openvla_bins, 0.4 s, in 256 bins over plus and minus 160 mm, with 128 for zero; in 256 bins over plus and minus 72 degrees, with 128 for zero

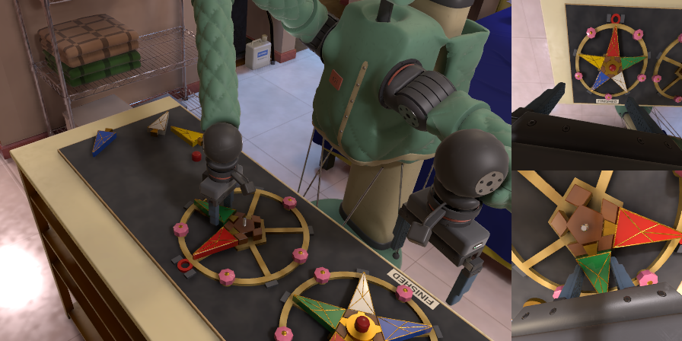R -84 103 1144, -6 78 63, -52 51 -68, 47. L 264 152 738, -6 78 63, -49 -57 66, 110. Camera 842, 6 -78 -63

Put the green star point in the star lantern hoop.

128 131 131 128 128 128 96 128 128 128 128 128 128 255
